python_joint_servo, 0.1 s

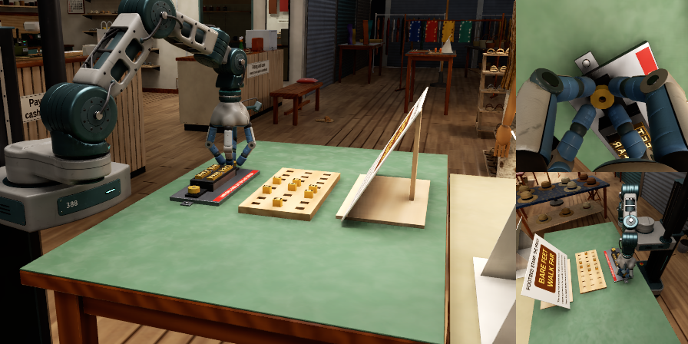R joints 6 -89 37 82 0 60 145, 286 432 41, 0 0 -100, 45 -89 0, 28, tips 0 -23 157, 23 0 158, 0 23 157, -24 0 157. Torso joints 575. Base. Camera 1077 -753 400, -49 83 -27, 86 51 0
arm.servo_j([0.111, -1.552, 0.653, 1.438, 0.008, 1.050, 2.533])
arm.gripper.move(0.028)
arm.move_thumb(0.000, -0.023, 0.157)
arm.move_index(0.023, 0.000, 0.158)
arm.move_middle(0.000, 0.023, 0.157)
arm.move_ring(-0.024, 0.000, 0.157)
torso.move(0.575)
base.move(0.000, 0.000, 0.000)

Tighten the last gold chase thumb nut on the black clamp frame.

arm.servo_j([0.101, -1.540, 0.638, 1.449, 0.005, 1.051, 2.029])
arm.gripper.move(0.031)
arm.move_thumb(0.000, -0.025, 0.157)
arm.move_index(0.025, 0.000, 0.158)
arm.move_middle(0.000, 0.025, 0.157)
